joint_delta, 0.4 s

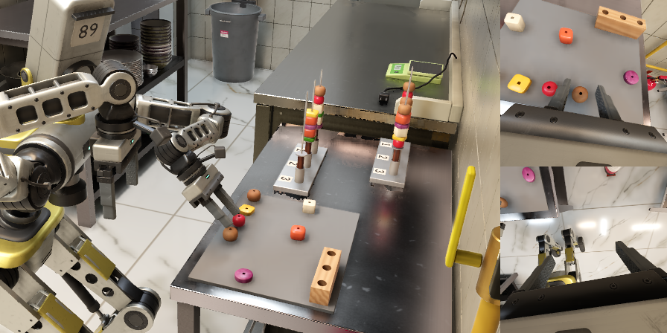R joints 7 129 27 114 -40 99 -144, 279 -292 277, 0 0 -100, 0 -100 0, 110. L joints 79 19 -82 123 -142 99 86, 434 -6 75, 70 -11 -71, -16 -99 0, 46. Torso joints 236. Base. Camera 603 -1158 812, -10 88 -46, 99 14 5

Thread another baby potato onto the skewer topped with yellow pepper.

R500499499501499499501500 L498507436496469458537500 B500500500
